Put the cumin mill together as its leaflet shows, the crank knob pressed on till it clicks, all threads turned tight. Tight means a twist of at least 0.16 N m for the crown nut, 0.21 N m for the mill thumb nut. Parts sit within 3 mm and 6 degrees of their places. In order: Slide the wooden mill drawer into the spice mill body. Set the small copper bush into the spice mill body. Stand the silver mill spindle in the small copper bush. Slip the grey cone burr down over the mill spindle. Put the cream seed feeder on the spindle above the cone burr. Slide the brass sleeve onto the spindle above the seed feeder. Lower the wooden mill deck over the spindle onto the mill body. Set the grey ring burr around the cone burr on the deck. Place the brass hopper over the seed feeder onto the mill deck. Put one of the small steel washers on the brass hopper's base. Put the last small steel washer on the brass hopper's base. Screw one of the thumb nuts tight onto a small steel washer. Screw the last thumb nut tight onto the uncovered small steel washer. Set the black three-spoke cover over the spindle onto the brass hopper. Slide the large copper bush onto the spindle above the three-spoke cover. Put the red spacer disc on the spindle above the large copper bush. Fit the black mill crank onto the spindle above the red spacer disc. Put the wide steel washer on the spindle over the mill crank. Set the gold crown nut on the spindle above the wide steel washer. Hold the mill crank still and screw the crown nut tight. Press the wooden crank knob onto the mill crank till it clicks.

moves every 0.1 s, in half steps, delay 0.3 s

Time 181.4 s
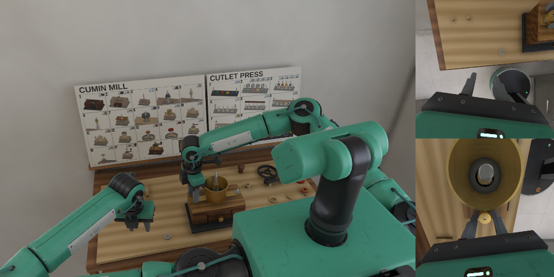C533 R487705464501600500541500409036e575620463 L447693418501596526600500497040e398646325

R503500499499404502500
R503500499500392500500
R503498499502390501500
R501498498500390500500
R503498499500390500500
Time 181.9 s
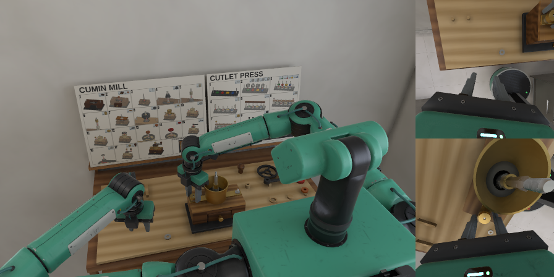C533 R487705464500600500585500447036e576624465 L447693418501597526600500497040e398646325

R503498499500390500500
R503498497500390500500e501514503
R503498499500390500500
R503498499500390500500
R503498499500390500500
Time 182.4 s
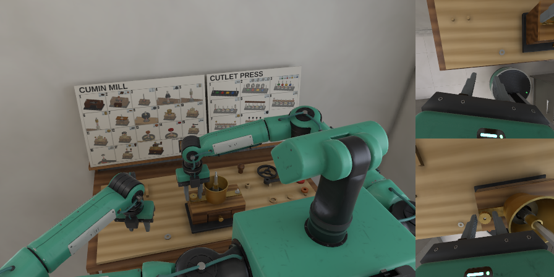C533 R487705464500600500590499544036e577629466 L447693418501597526600500497040e398646325

R503498499500392500500
R503498499500390500500
R503500499500390500500
R503498499499390502500
R503496499499390502500
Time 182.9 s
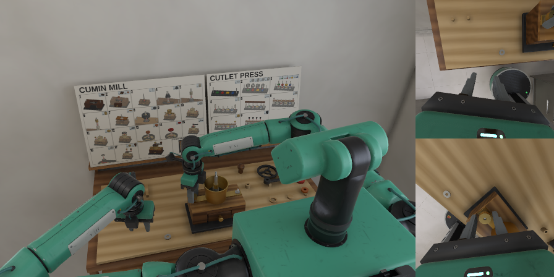C533 R487705464501600500511500599036e578633467 L447693418501596526600500497040e398646325

R503498499500392500500
R503500497500390500500e498506499
R503498497500390500500
R503496499502390501500
R503498499500390500500
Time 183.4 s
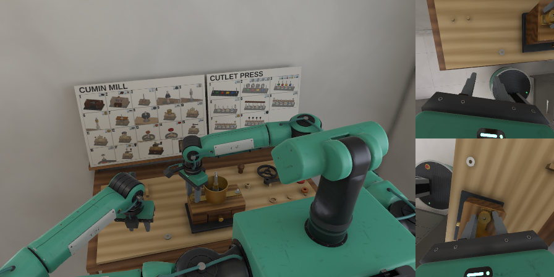C533 R487706464500600500422500562036e579636468 L447693418501597526600500497040e398646325

R503500499500390500500
R503498499500390500500
R503498499500390500500
R503498499502392501500
R503498499502390501500
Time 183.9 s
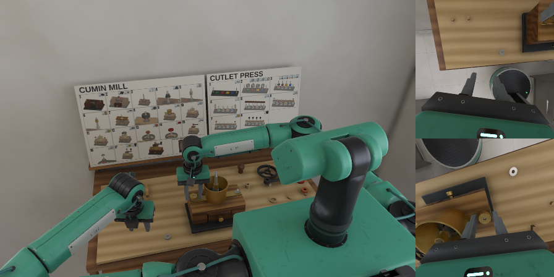C533 R487706464500600500403500476036e579638468 L447693418501596526600500497040e398646325

R503498499501390498500
R503498499501410498500
R501498498500454500500
R503498497500486500481
hold
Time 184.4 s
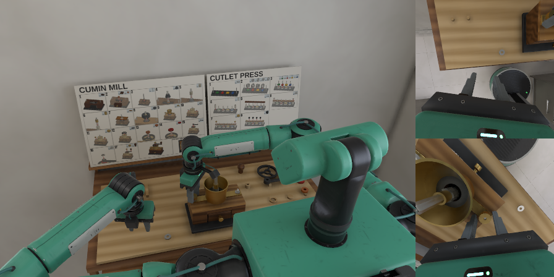C533 R487706464500600500473501404036e579641469 L447693418501596526600500497040e398646325

hold
R503498499
R503498499500520500500
R503498499500562500500
R503498499500594500500e499490497
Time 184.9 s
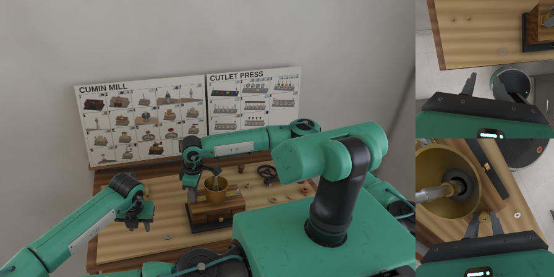C533 R487705464500600500479500402027e579641469 L447693418501596526600500497040e398646325

R503498499502606501500
R503498499502606501500
R503498499499606502500
R503498499499608502500
R503498499500606500500
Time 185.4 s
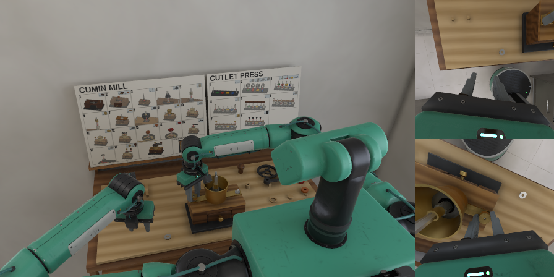C533 R487706464500600501417501445027e579639468 L447693418501597526600500497040e398646325

R503498499500608500500
R503498499500606500500
R503498499500606500500
R503498499500608500500
R501498498500608500500
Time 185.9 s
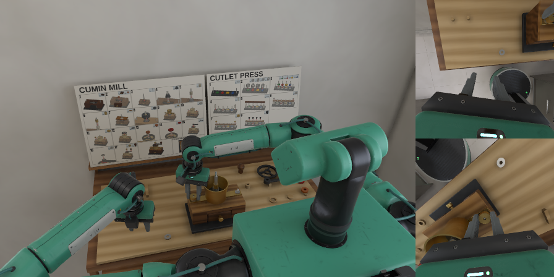C533 R487706464500600500408500539026e579637468 L447693418501596526600500497040e398646325

R501498498500606500500e493484495
R501498498502606501500
R501498498502606501500
R503498499500608500500
R503498499499606502500
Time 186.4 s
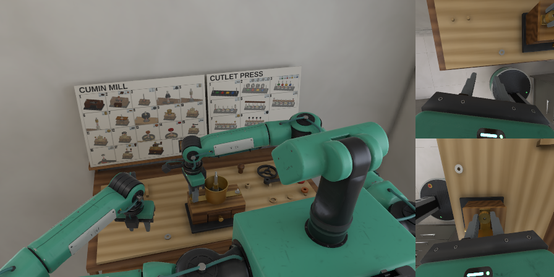C533 R487706464500600500481500598026e578634467 L447693418501596526600500497040e398646325

R503498499501608503500
R503498499500608500500
R501498498500608500500
R501498498500606500500
R503498499500606500500
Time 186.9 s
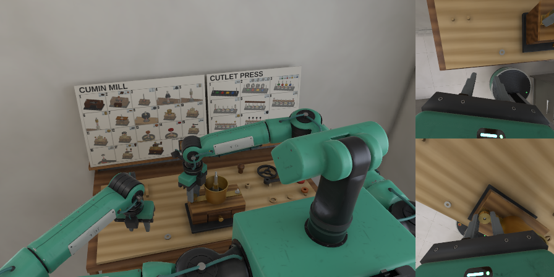C533 R487706464500600500571500570026e578631467 L447693418501596526600500497040e398646325

R503498499500606500500
R503498499502596501500
R503498499502572501500e492484493
R503498499500550500500
R503498499500542500500
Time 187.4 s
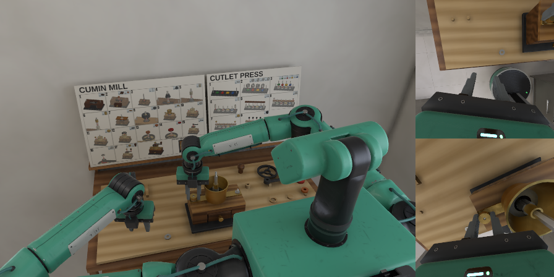C533 R487706464500600500600500491026e577628466 L447693418501596526600500497040e398646325

R503498499500542500500
R503498499500544500500
R503498499500544500500
R503498499500542500500
R503498499500538500500
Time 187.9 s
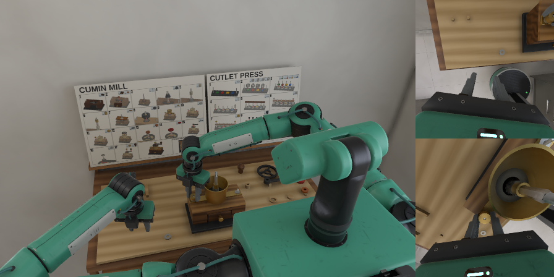C533 R487706464500600500582500443026e576624464 L447693418501597526600500497040e398646325

R503498499500528500500
R503498499500518500500
R503498499500514500500
R503498499500494500500
hold
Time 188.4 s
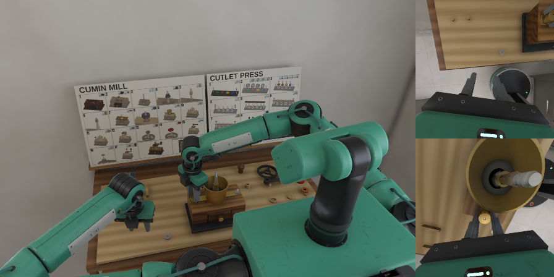C533 R487706464500600500563500422026e576622464 L447693418501596526600500497040e398646325

hold
hold
hold
R503498499500500500510
hold
hold
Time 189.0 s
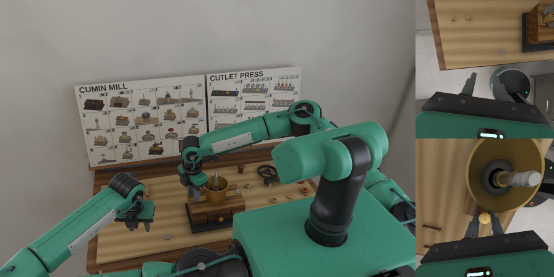C533 R487706464501600500565500424026e576622464 L447693418501596526600500497040e398646325

hold
R503498497500474500500
R503498499500430500500
R503498499500398500500
R503498499500388500500
R503498499501412503500
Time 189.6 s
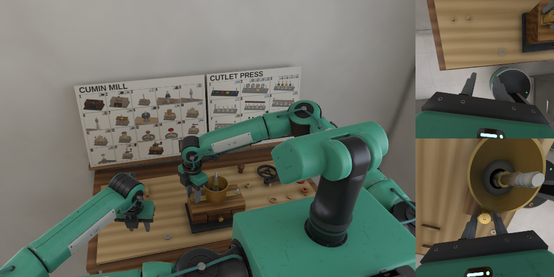C533 R487706464501600500575500433036e576624464 L447693418501596526600500497040e398646325

R503498499501456503500
R503498497500488500481
hold
hold
hold
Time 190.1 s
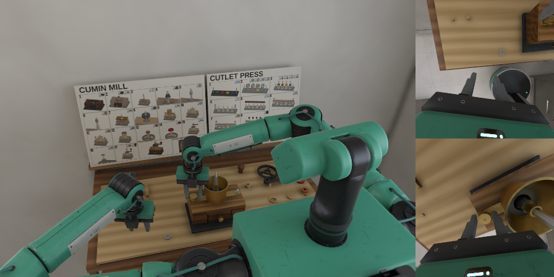C533 R487706464500600501600500497036e577627466 L447693418501596526600500497040e398646325

R503498499500508500500
R503498499500524500500
R503498499500536500500
R503498499500540500500
R501498498500540500500
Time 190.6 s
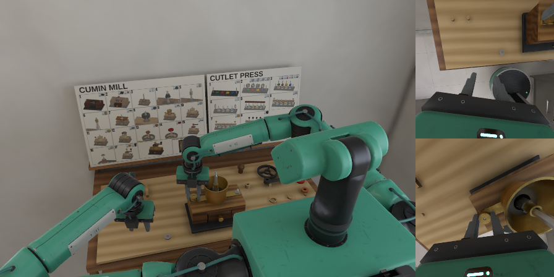C533 R487706464500600501600500493027e577627466 L447693418501596526600500497040e398646325

R501498498500538500500
R501498498500538500500
R503498499500538500500
R503498499499534502500
R503498499500528500500
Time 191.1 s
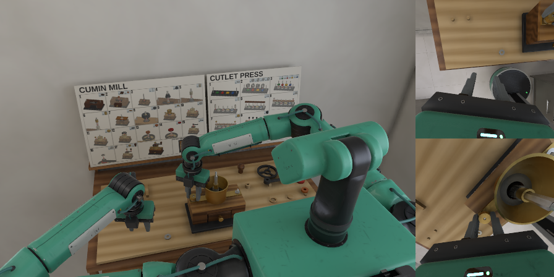C533 R487706464501600500590500456027e576625465 L447693418501596526600500497040e398646325

R503498499500522500500
R503498499502520501500
R503498499502520501500
R503498499500516500500
R503498499500510500500
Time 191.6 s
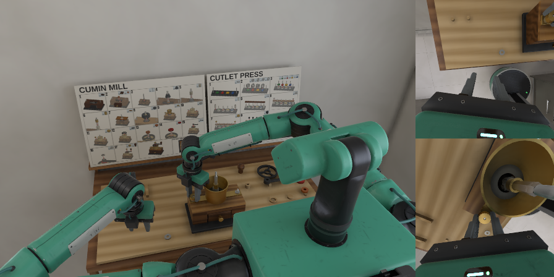C533 R487706464500600500578500437027e576624465 L447693418501597526600500497040e398646325

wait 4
R503500499
hold
hold
R503500499500502500512 L511510511
L522526526
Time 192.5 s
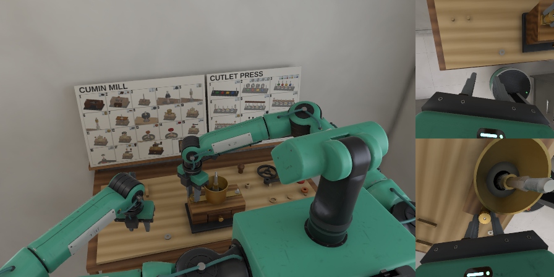C533 R487706464501600501573500431027e576624464 L447693418501596526600500497040e398646325

L533546541
R503496499 L542564551
R503478499 L545574556
R503456497499498502500 L547574557
R503430497499490502500 L542566551
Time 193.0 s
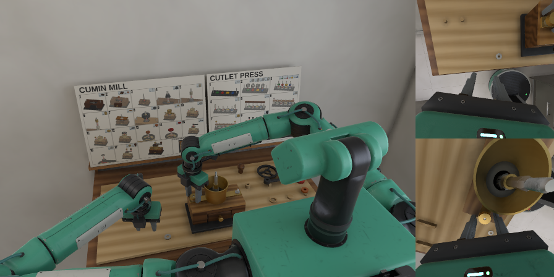C533 R487706464501600500572500431039e576624464 L453703426501597526600500497040e397646338

R503412497500482500500 L538558545e507516576
R503398499500478500500 L527544530e510510557
R503394497500474500500 L515528517
R510392497500470500500 L509512505
R522400498500468500500
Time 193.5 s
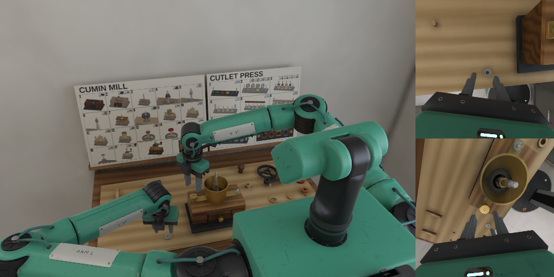C533 R487690464500600500578500438039e578617463 L462719438501597526600500496040e398650357

R553428501500464500500
R585464503500460500505
R599504504500462500500
R602530503500468500500
R600544502500472500500
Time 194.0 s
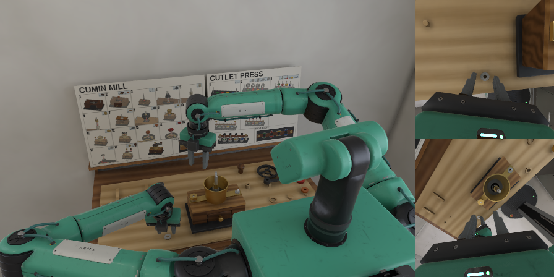C533 R497667464500600500594500467044e590606464 L463722440501597526600500497040e399651361

R598546502500474500500e589520520
R600546502501474498500
R600544502501474498500 L503498499
R599544504498472499500
R599546504498472499500
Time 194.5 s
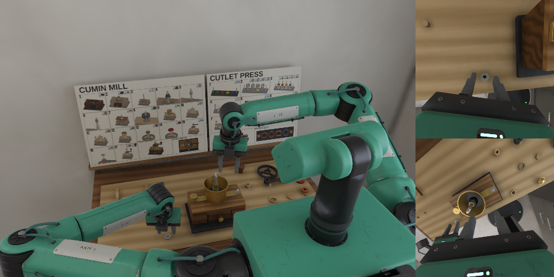C533 R522677465500600501600500493044e615610469 L463722440501597526600500497040e399651361

R600546502500474500500
R598544502500474500500
R598544502500474500500e589530485
R597544504501474498500e589530481
R599544504501472498500e591532475
